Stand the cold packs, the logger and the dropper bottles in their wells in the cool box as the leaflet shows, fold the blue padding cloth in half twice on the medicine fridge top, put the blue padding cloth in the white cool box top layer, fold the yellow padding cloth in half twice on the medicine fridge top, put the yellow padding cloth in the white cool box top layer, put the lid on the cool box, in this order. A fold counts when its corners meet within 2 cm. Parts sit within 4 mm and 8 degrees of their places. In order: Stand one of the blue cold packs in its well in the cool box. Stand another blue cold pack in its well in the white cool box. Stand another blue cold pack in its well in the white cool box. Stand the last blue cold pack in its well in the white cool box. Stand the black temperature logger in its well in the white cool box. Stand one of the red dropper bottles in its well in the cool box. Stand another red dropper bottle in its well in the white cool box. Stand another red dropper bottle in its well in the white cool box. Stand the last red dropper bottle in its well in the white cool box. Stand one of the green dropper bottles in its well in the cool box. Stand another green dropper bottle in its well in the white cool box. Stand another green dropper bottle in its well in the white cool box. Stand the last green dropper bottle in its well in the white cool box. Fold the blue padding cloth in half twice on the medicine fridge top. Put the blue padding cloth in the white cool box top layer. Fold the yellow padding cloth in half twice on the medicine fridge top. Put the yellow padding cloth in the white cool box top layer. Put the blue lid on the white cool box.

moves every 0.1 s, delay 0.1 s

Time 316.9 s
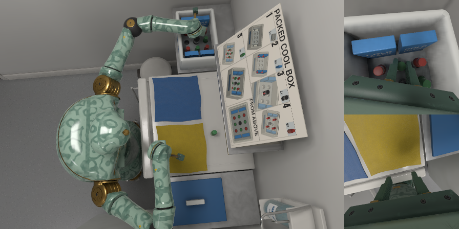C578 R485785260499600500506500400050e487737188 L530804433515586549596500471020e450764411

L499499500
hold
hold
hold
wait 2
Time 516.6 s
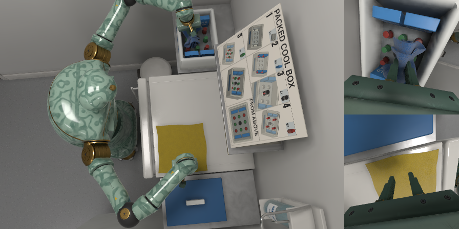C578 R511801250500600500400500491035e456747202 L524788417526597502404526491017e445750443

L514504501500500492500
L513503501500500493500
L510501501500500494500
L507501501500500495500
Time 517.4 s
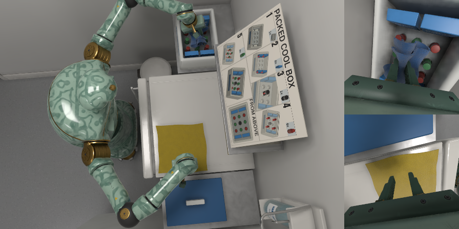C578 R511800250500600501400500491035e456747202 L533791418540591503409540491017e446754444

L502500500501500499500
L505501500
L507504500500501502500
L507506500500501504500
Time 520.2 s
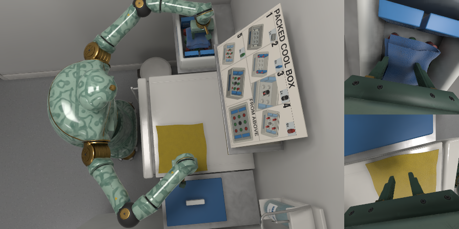C578 R511801250500600501400500491035e456747202 L535797418504600500401504490066e462750429

L499496501
L499492500
L499486500500500499503
L499480500
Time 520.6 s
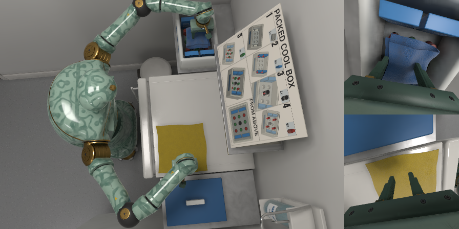C578 R511801250500600500400500491035e456747202 L535796418504600500401504490066e462749429

L498477500500500498500
L497479499500500497500
L496482500500500496500
L497488500
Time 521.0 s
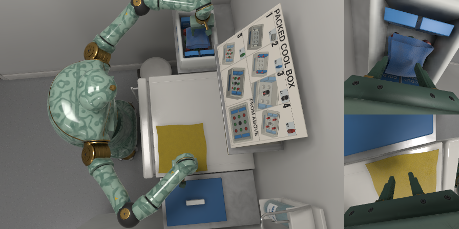C578 R511801250500600501400500491035e456747202 L534787418507600500401507490069e460746428

hold
hold
hold
L492492499501496499500
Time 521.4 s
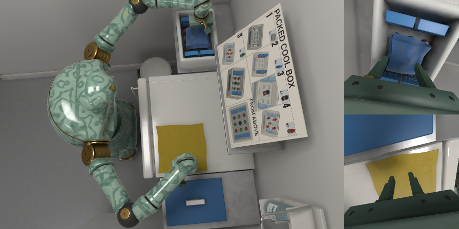C578 R511801250500600501400500491035e456747202 L534784418509600500401509490069e459744429

L485485497501491499500
L478480493501486499500
L474481489500483500500
L473487485500482501500
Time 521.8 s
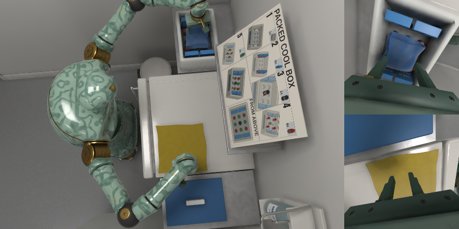C578 R511800250500600501400500491035e456747202 L528779416510599502403510479069e455742432

L474495482499482501500
L475500479498481502500
L475501478498481502497
L475501478499481502500
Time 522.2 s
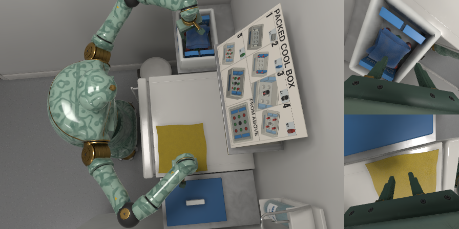C578 R511801250500600501400500491035e456747202 L518776409509600504412509454069e450740435

L475501478499481502500
L475502478498481502500
L475502478498482502496
L476502478498482502500
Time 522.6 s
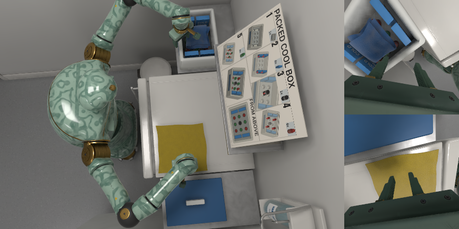C578 R511801250500600501400500491035e456747202 L508777399506600504428507431066e448741437

L478502477498482502500
L479503476498481502500
L481503476499481502496
L485504475499482502500
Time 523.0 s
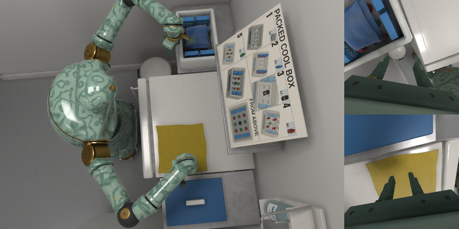C578 R511801250500600501400500491035e456747202 L499778389503600502449503414062e449742437

L488505474499482501500
L490506474499481501500
L492507474499481500496
L495508473499481500500
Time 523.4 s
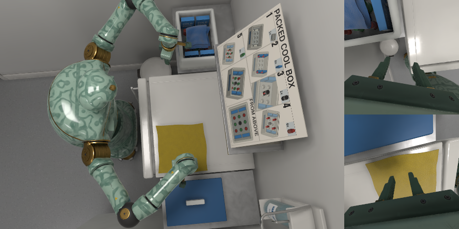C578 R511801250500600500400500491035e456747202 L494780378500600501474501403058e453744434

L497508472500481500500
L500509471500481500500
L501509470500482500495
L502510470500482500500
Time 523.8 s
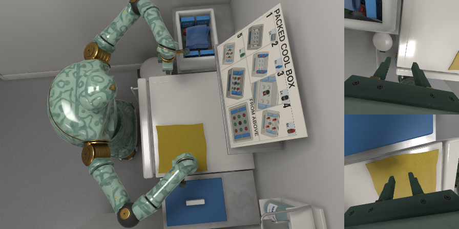C578 R511801250500600500400500491035e456747202 L493784366500600501502501400054e461746428

L502510470500481499500
L502510471499481499500
L502509471499481499496
L502509471500481500500
